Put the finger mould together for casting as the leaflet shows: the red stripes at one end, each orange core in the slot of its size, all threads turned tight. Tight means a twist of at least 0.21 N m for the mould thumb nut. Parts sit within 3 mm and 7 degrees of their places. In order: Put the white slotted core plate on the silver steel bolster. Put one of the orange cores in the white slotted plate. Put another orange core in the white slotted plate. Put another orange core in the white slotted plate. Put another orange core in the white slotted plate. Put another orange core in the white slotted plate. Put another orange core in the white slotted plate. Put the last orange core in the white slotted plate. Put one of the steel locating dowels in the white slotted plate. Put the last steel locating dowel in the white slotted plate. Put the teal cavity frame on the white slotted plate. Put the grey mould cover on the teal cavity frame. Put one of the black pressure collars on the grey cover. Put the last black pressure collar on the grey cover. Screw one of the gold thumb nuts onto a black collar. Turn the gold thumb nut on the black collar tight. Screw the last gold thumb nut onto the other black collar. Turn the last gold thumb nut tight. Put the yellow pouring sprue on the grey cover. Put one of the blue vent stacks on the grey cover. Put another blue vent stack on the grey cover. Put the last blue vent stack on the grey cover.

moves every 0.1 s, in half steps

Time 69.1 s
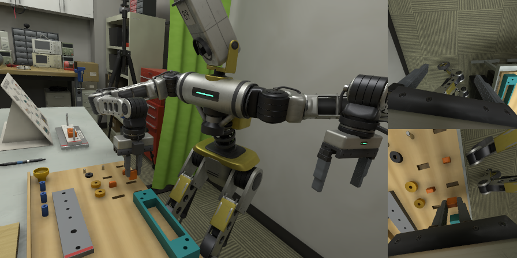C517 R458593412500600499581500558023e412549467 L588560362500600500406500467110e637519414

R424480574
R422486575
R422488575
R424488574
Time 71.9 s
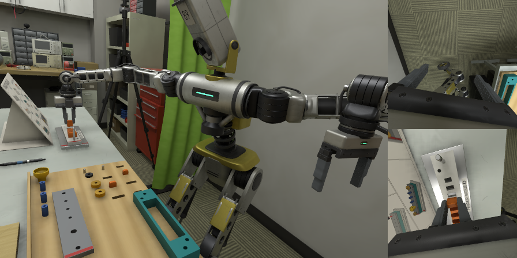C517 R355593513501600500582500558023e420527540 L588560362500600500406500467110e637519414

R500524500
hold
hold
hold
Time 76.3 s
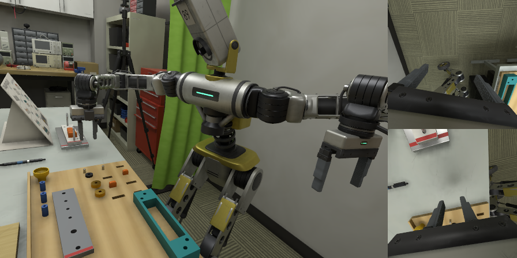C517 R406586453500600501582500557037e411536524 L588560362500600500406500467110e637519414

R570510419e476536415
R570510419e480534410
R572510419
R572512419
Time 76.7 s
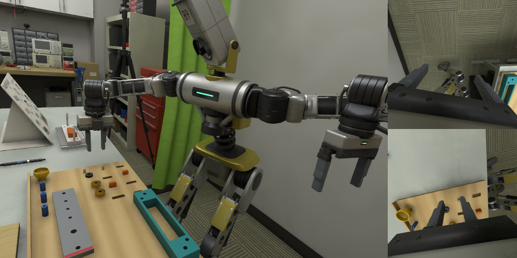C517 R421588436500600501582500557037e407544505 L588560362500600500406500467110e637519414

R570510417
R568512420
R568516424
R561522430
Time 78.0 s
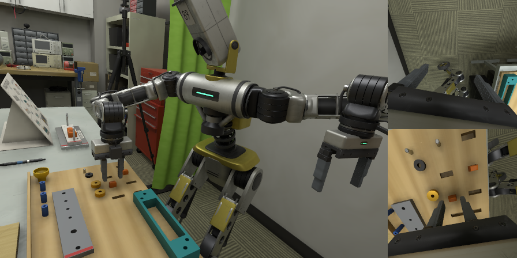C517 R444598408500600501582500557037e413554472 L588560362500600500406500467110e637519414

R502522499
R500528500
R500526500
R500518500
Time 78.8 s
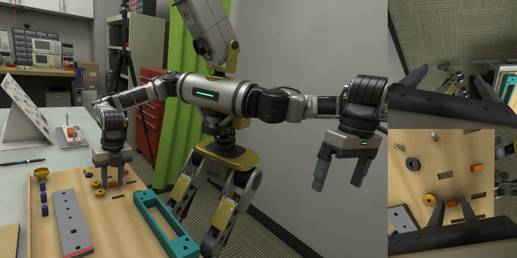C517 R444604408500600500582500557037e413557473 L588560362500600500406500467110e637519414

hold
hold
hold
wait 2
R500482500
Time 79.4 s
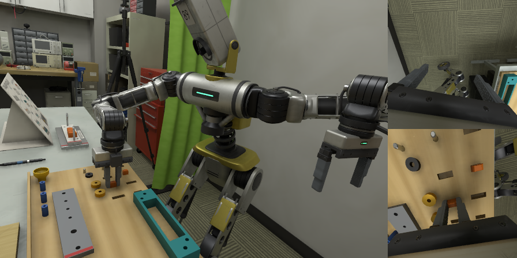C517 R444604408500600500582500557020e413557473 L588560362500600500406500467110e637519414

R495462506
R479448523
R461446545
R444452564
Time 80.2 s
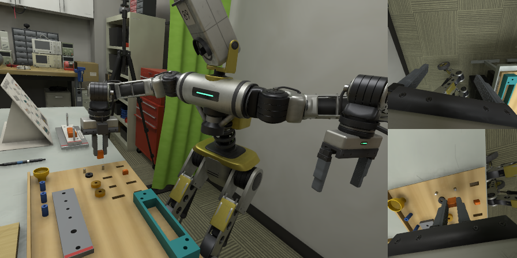C517 R424588432500600499582500557020e407546499 L588560362500600500406500467110e637519414

R428482583
R428482583
R428482583
R428482583
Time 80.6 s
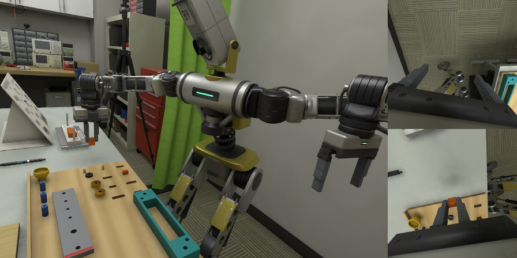C517 R409584450500600500582500557020e410538520 L588560362500600500406500467110e637519414

R426482584
R426482584
R428482583
R428482583
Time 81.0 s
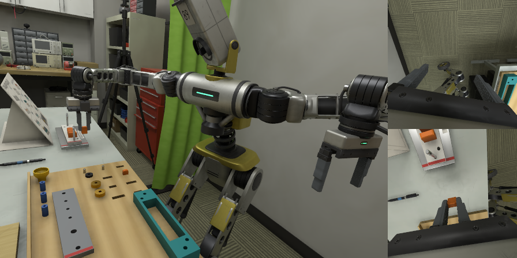C517 R393580468500600500582500557020e417530535 L588560362500600500406500467110e637519414

R428482583
R428482583
R428482583
R428482583
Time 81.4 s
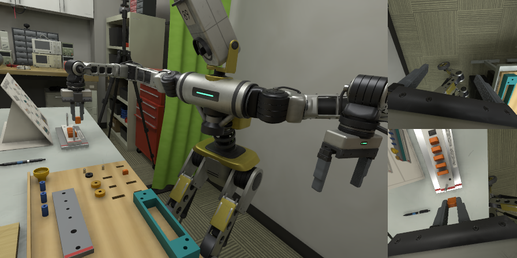C517 R378576486500600499582500557020e422525542 L588560362500600500406500467110e637519414

R428482583
R428484583
R428488583
R432500580
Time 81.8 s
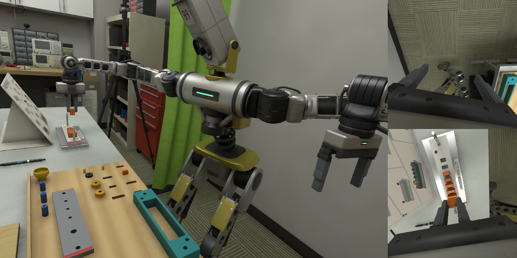C517 R363573504500600499582500557020e423523543 L588560362500600500406500467110e637519414

R438518572
R448544559
R461564545
R473576529
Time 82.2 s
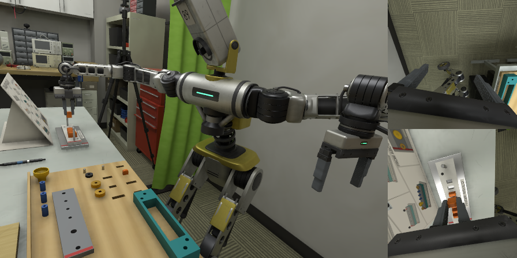C517 R353583516500600500582500557020e421526541 L588560362500600500406500467110e637519414

R484578515
R492564509
R499546502
R500524500
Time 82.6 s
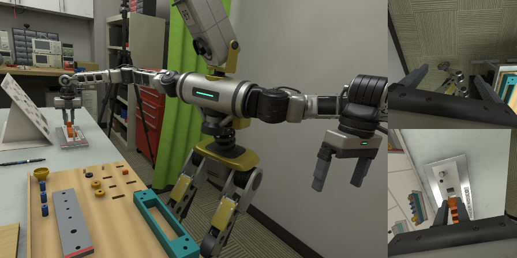C517 R351595517500600500582500557020e419528539 L588560362500600500406500467110e637519414

hold
R500500500
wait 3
R500500500
hold
hold
R500502500
R500506500
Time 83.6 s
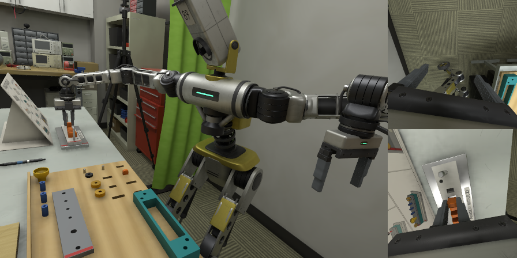C517 R351596517500600500582500557020e419529539 L588560362500600500406500467110e637519414

R500510500
R500512500
R502512499
R502510499
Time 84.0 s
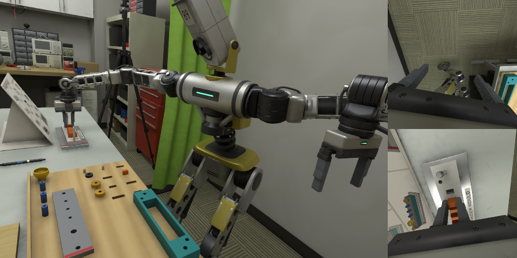C517 R351598517500600500582500557020e419529538 L588560362500600500406500467110e637519414

R500510500
R500510500
R499510498
R499510498
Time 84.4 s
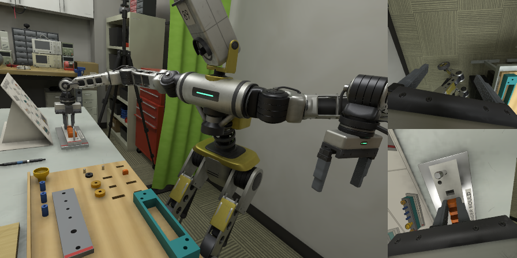C517 R351601517500600500582500557020e419530538 L588560362500600500406500467110e637519414

R500508500
hold
hold
R500502500500498500511
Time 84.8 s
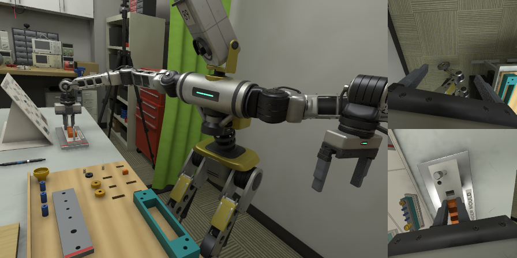C517 R351601517500600500582500557020e419530538 L588560362500600500406500467110e637519414

hold
hold
hold
R500490500
R500472500
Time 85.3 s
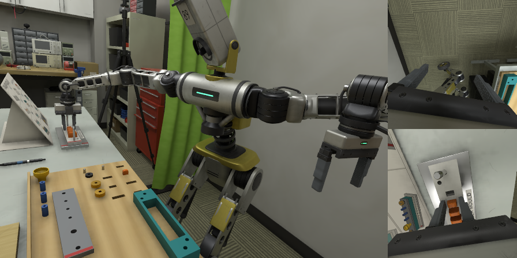C517 R351601517500600500581500558031e419530538 L588560362500600500406500467110e637519414

R501446498
R507422494
R520410484
R538412466
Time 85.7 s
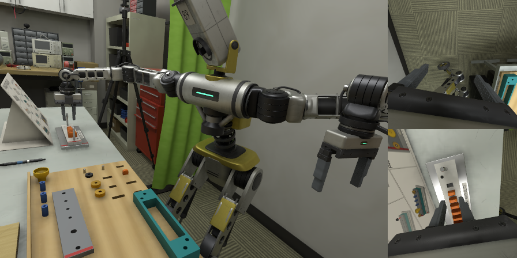C517 R353586515500600500581500558031e421526541 L588560362500600500406500467110e637519414

R558432450500502500503e520484527
R573464435e521488523
R581492427499500498500
R584512424
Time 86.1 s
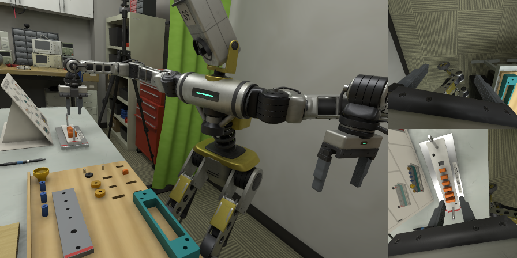C517 R367577503499600500582501558034e426522546 L588560362500600500406500467110e637519414

R585520426
R585522426
R586522423
R586522423
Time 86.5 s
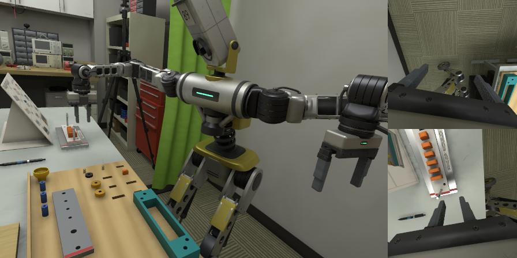C517 R385581487499600500582500558034e426522546 L588560362500600500406500467110e637519413

R585522426
R584520424
R582520424
R583520426
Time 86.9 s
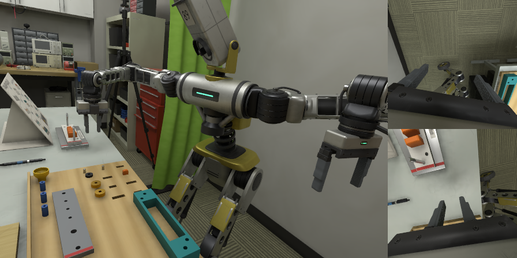C517 R403585470500600500582500558034e421526540 L588560362500600500406500467110e637519413

R585520426
R585520426e459544431
R583520426
R582520424
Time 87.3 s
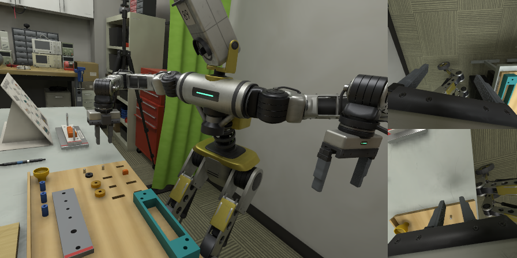C517 R421589455500600500582500558034e412536526 L588560362500600500406500467110e637519414

R583522426
R581520429
R578520432
R575522435
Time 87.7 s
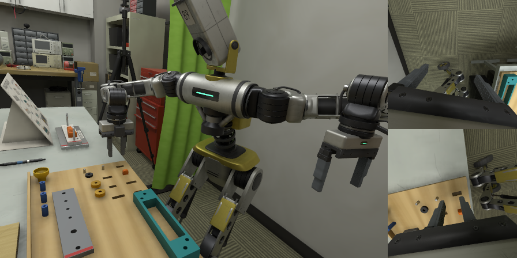C517 R438594439500600500582500558034e408548504 L588560362500600500406500467110e637519414

R561522445
R541522463
R523516479
R510508491
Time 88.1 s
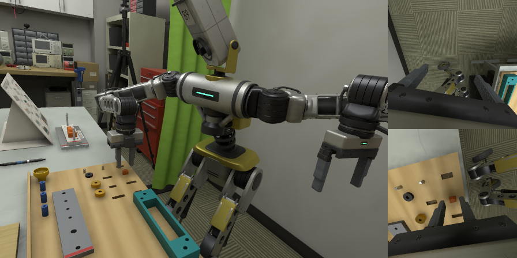C517 R448598430500600500582500558034e409554490 L588560362500600500406500467110e637519414

hold
hold
hold
hold
R500510500
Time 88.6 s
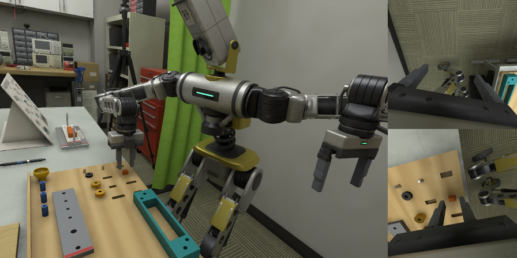C517 R448598430500600500582500558034e409554490 L588560362500600500406500467110e637519414

R500522500
R498526501
R498522501
R500516500
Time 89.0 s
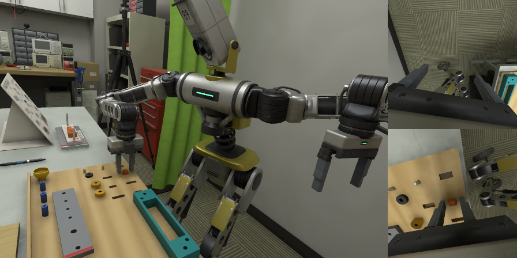C517 R448603430500600500582500558034e410556491 L588560362500600500406500467110e637519414

R500510500
hold
R500500500
R500500500500500500474
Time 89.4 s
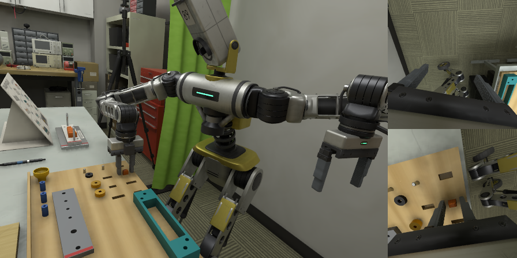C517 R448604430500600500582500558032e410557491 L588560362500600500406500467110e637519414

hold
hold
hold
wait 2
R500482500
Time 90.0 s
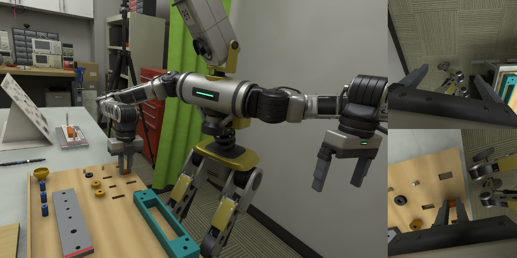C517 R448604430500600500582500558017e410557491 L588560362500600500406500467110e637519414

R495462504
R477450521
R454452542
R434462561
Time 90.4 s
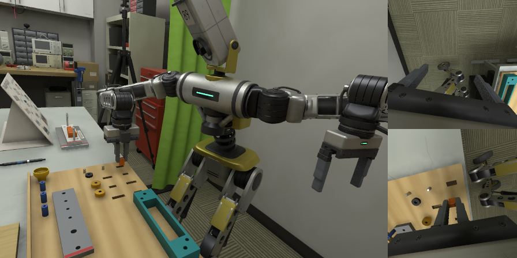C517 R443595435500600499582500558017e408551497 L588561362500600500406500467110e637519414

R422476570
R418486576
R418492576
R418494576
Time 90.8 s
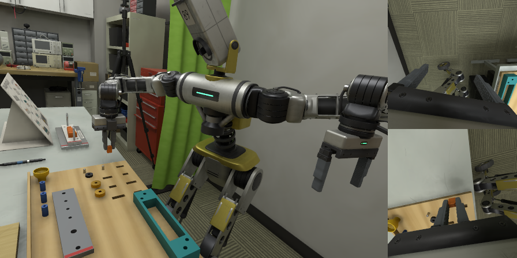C517 R426591450500600500582500558017e410540521 L588560362500600500406500467110e637519414

R418494576
R417492574
R417492574
R418492576
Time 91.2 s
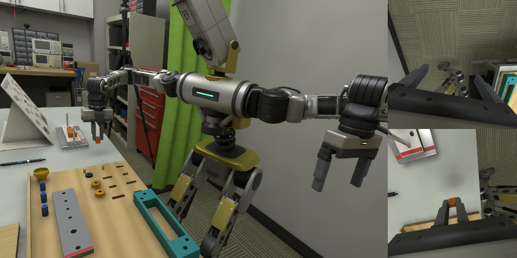C517 R406589468500600500582500558017e419529538 L588560362500600500406500467110e637519414

R418494576
R418494576
R416492576
R416492576e518490518
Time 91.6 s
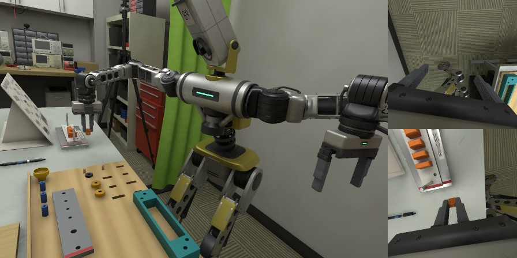C517 R389588485501600500582500558017e425521545 L588560362500600500406500467110e637519414

R418494576
R417494574
R418494576
R417494574
